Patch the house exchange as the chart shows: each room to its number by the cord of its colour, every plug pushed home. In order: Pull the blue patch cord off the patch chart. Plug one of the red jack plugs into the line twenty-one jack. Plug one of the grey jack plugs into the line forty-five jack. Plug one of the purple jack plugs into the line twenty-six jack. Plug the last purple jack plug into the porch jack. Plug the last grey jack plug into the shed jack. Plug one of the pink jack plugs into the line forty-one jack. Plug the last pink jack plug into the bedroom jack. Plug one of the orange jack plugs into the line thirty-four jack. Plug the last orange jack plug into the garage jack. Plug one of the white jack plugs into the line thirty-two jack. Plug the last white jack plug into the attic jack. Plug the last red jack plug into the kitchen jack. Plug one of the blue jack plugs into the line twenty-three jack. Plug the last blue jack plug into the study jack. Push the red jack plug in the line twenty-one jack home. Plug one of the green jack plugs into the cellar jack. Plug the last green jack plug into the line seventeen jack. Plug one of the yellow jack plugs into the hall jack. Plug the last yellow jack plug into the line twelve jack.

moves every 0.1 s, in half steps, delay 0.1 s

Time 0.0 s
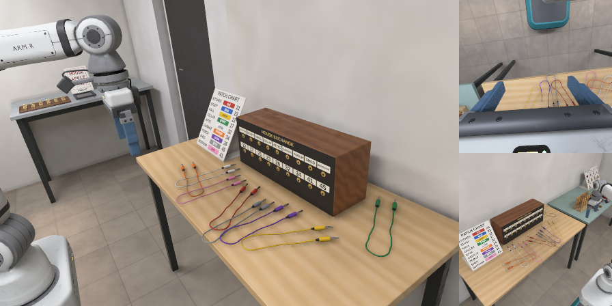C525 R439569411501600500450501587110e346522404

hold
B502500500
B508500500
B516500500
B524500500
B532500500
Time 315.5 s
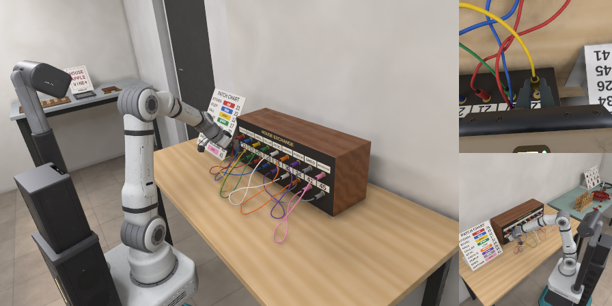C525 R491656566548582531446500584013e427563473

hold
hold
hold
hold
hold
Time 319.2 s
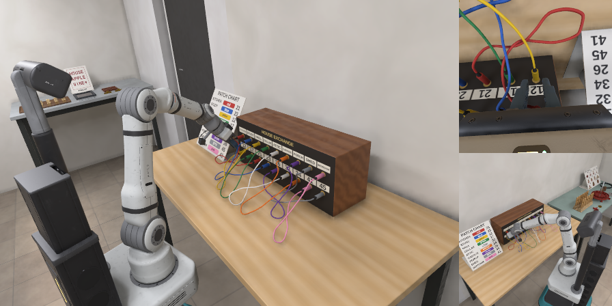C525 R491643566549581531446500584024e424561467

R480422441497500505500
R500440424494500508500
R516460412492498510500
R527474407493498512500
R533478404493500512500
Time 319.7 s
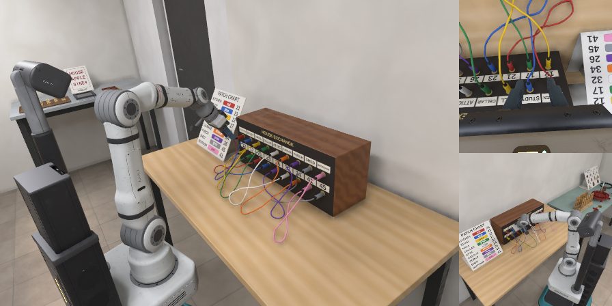C525 R490627548544585528445501584040e417559451

R533478404493500512500
R533478404493500512500
R531478406493500512500
R531480414492500510500
R526484428494500508500
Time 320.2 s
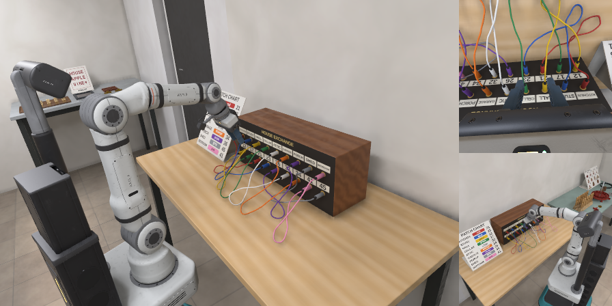C525 R499622524535591523445500583040e411559445

R519490448495500505500
R511494471497502503500
R505498488
R501500498498500500500
R500500500
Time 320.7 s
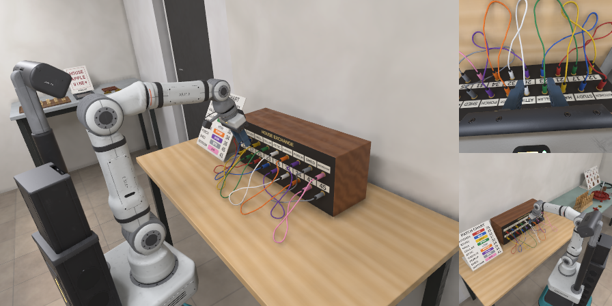C525 R503620514532593520445500584040e410559445

hold
hold
hold
hold
hold
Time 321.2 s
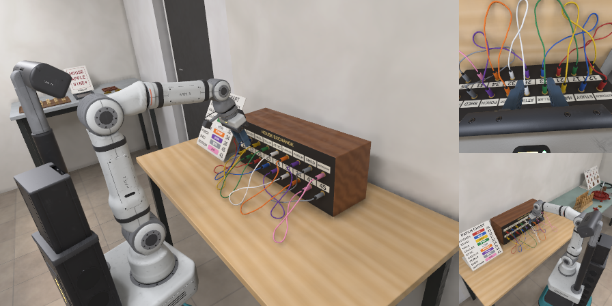C525 R503620514532593520445501583040e411559445

hold
hold
hold
hold
hold
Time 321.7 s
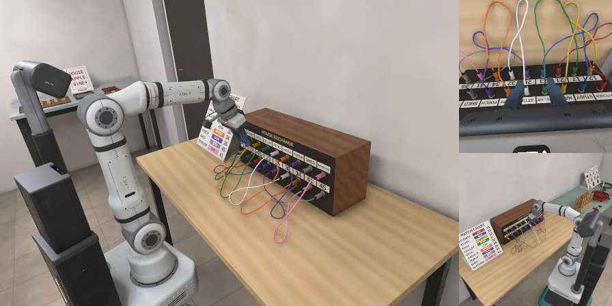C525 R503620514532593520445501583040e411559445

done
